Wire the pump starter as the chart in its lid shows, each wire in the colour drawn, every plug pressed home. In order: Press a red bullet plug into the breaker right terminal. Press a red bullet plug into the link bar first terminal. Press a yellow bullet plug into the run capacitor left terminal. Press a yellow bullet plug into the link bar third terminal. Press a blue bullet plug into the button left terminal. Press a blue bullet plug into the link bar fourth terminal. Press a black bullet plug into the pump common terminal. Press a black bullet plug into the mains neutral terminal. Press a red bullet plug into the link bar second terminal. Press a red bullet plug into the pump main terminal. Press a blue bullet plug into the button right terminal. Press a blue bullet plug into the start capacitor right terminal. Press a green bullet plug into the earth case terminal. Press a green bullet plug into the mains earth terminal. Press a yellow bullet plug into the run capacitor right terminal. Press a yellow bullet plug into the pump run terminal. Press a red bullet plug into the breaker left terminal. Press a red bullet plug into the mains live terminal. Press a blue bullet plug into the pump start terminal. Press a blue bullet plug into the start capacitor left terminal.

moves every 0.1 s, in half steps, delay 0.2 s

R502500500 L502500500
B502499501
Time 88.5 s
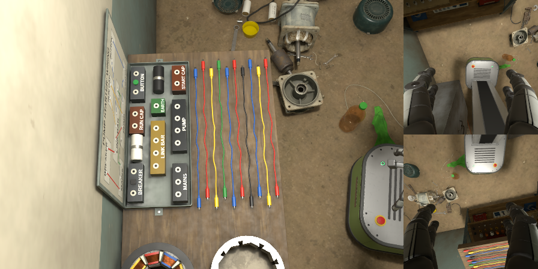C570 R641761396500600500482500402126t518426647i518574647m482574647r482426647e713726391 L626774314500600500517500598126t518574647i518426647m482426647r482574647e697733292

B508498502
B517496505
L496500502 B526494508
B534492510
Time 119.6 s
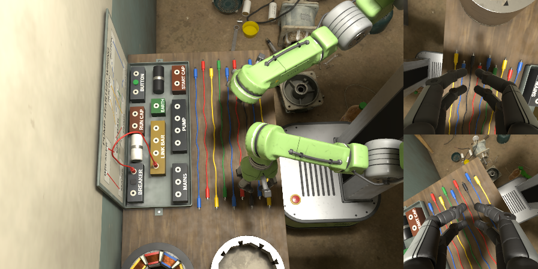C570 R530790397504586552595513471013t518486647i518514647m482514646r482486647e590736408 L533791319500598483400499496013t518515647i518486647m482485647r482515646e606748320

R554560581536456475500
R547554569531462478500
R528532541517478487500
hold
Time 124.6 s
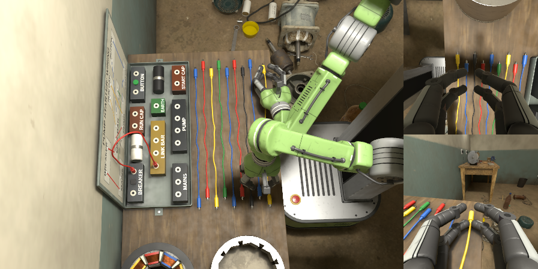C570 R544805411482533593598500520013t518486647i518514647m482508646r482490647e597745407 L533791319500598483400500497013t518515647i518486647m482485647r482515646e607746320

R486476499448506495500m501493497r493508497
R486478499448506495500m502493497r492509497
R486480499450508495500 L509508496488500499500
R486480499450508495500 L521520488465500499500
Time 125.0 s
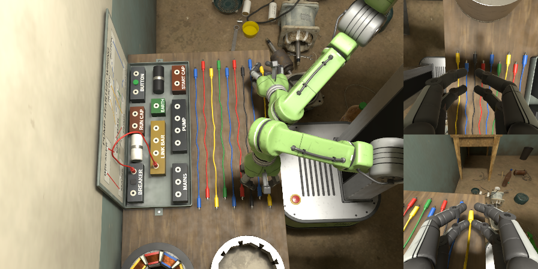C570 R542801411488566574599502514013t518486647i518514647m482508647r482490647e604744417 L533791319500598483400500497013t518515647i518486647m482485647r482515646e607746320

R486480499450508495500 L530530484449500497500
R486482499448506495500 L532534482445500498500
R488484499448506495500 L532536482445500498500
R488484497448508495500 L533536480443500498500
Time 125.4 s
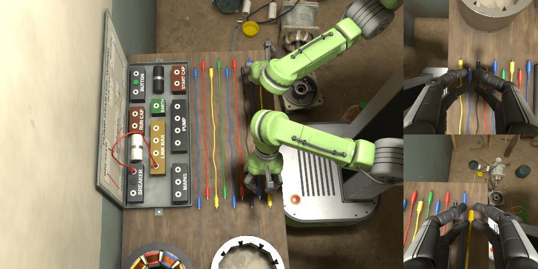C570 R539798409495589546600502507013t518486647i518514647m482508647r482491647e609744420 L537796316502591458400500497013t518515647i518486647m482485647r482515646e610747319

R490488498460506496500 L526528485455500499500
R494494499480502498500 L512514492478502499500
hold
L502500500500500500500
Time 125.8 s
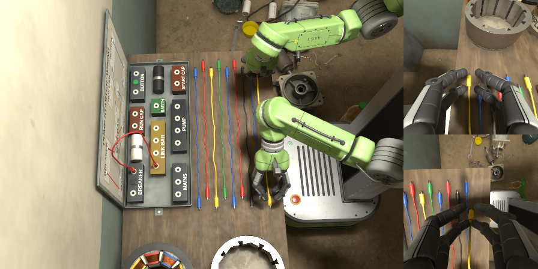C570 R536796408499599515600500503013t518486647i518514647m482508647r482491647e610744420 L543801311502571430400500497013t518515647i518486647m482485647r482515646e609748319

hold
hold
L504514501502492500500
L506530501502486500500
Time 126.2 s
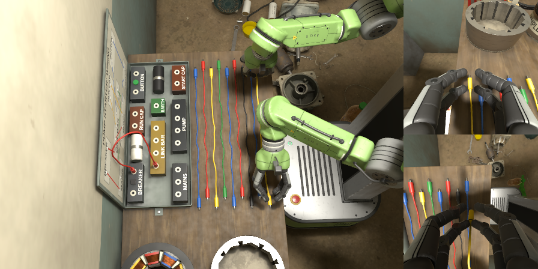C570 R536796408499599515600500503013t518486647i518514647m482508647r482491647e610744420 L543802311502570429400500497013t518515647i518486647m482485647r482515646e609748319

L504534501498488500500
L504528501496498501500
L514518503489512502500
L525506505482522500500
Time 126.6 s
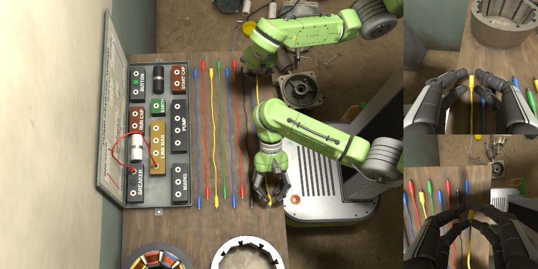C570 R536796408499599515600500503013t518486647i518514647m482508647r482491647e610744420 L544808312507570428400500491013t518515647i518486647m482485647r482515646e606751320

L529502506473526500500
L525502505469524500500
L517502506467516501500
L510504508463510502500
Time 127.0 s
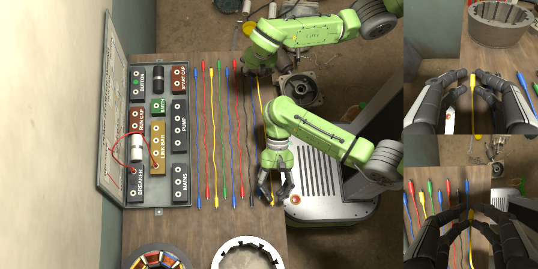C570 R536796408499599515600500503013t518486647i518514647m482508647r482491647e610744420 L548808313493556417400499508013t518515647i518486647m482485647r482514646e610751318

L502508509460506504500
L498510508463502502500
L499506504477500501500
hold
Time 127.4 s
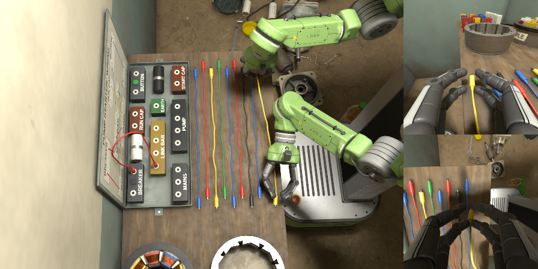C570 R536796408499599515600500503013t518486647i518514647m482508647r482491647e610744420 L549809314488531406401500513013t518515647i518486647m482485647r482514646e603752325

hold
Lm500502499
Lm500509498r500491498
Lm500518494r500483495
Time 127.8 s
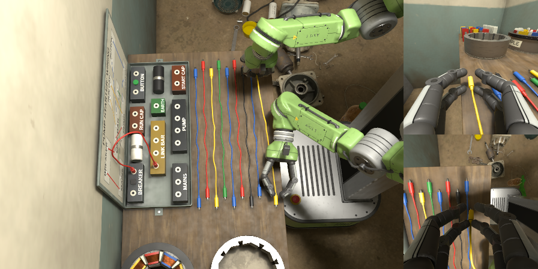C570 R536796408499599515600500503013t518486647i518514647m482508647r482491647e610744420 L549809314488527405401501513013t518515647i518486647m482485647r482514646e602752326

Lm500515495r500485495
Lm498509497r498491497
Lm498509497r498492497
Lm498509497r497492497
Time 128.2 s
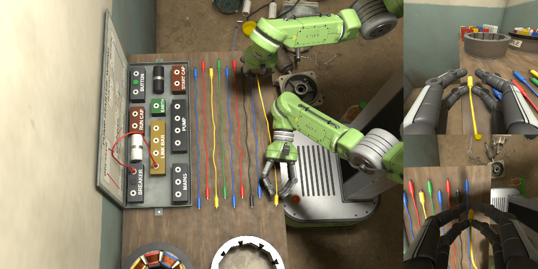C570 R536796408499599515600500503013t518486647i518514647m482508647r482491647e610744420 L549809314488527405401501513013t518515647i518486647m482490646r482508646e602752326

Lm498508497r497492497
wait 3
L502486498
R498496498498504502500 L500470498504498501500
R482484488493522505500 L487460501516486512500
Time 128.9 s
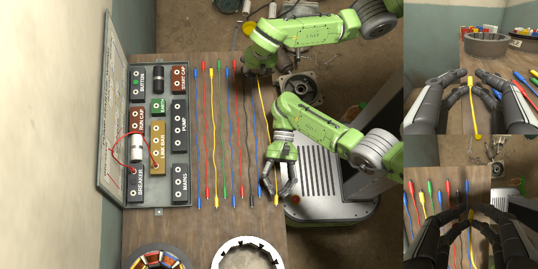C570 R536796408499599515600500503013t518486647i518514647m482508647r482491647e610744420 L549808314488528405401501513013t518515647i518486647m482491646r482509646e602751326

R464474476488542508500 L479458504528472522500
R455468472485554511500 L472456506535466528500
R453468470485556511500 L470456506537466528500
R453468470485554511500 L472458506535466528500
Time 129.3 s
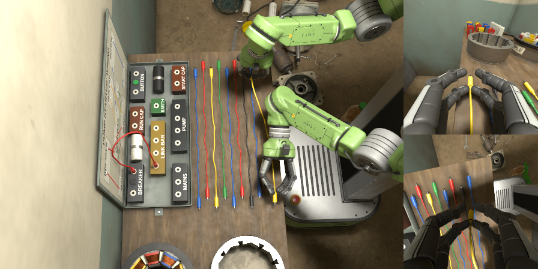C570 R530791404497600508597505477013t518486647i518514647m482508647r482491647e604745418 L545800315498543410401487496013t518515647i518486647m482491646r482509646e602747325

R452470465483554511500 L472458506535466530500
R449474462483554511500 L472460506535466530500
R445480462485554511500 L470464508535466530500
R443484461485554513500e458510487 L463470512535466528500e483478503
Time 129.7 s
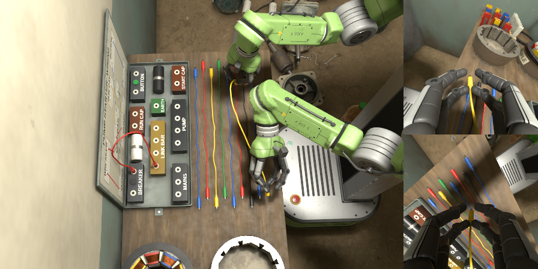C570 R517785396490599498577507437013t518486647i518514647m482508647r482491647e595747416 L539791317508568427412470463013t518515647i518486647m482491646r482509646e601744324

R441484459483554513500 L453476517535466528500e477478503
R440484456483554513500e475510491 L447482519537466528500e473490502
R438486456485552511500e483498492 L444484521536468530500e473504500
R427486458488542508500e483486492 L442482520536468530500e474506498
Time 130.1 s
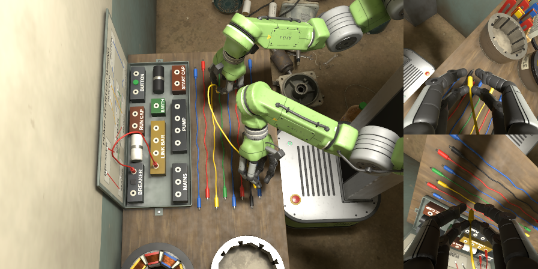C570 R504782387480598493546504411013t518486647i518514647m482508647r482491647e586750413 L528787321507586450432468435013t518515647i518486647m482491646r482509646e596741325

R413490459491530506500e472484488 L444486521536466530500e474514498
R396494459495518503500 L444486523536466530500
R384498461 L442486524536468530500
R379498464 L442486524537468528500
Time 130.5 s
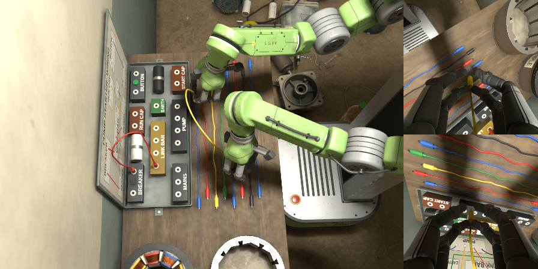C570 R484781378475597493528500404013t518486647i518514647m482508647r482491647e573744407 L516785327496597475457476413013t518515647i518486647m482491646r482509646e590744324

R378502466 L442488524537466528500
R382508467 L443486527536466530500
R392518469 L449486526535468528500
R415534476 L470490516522480519500
